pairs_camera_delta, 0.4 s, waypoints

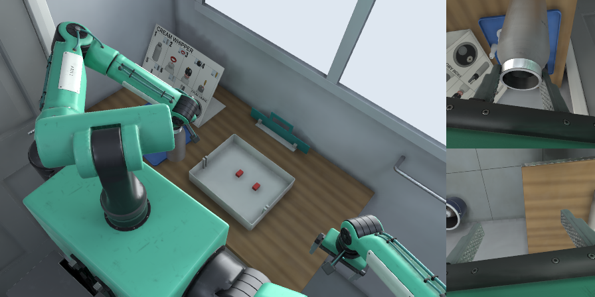R 299 314 980, -8 59 80, -79 -52 31, 110. L -180 -83 1322, -28 19 94, -88 33 -33, 54. Base. Camera 1270, 7 -59 -80

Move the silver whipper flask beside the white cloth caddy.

R: position x=+0 y=+0 z=+0 rotation rx=+0.1 ry=+0.0 rz=+0.0 | L: position x=+15 y=+57 z=+27 rotation rx=-0.2 ry=+0.1 rz=+0.0 grip=-10 | base forward=+0 left=+0 turn_left=+0.0
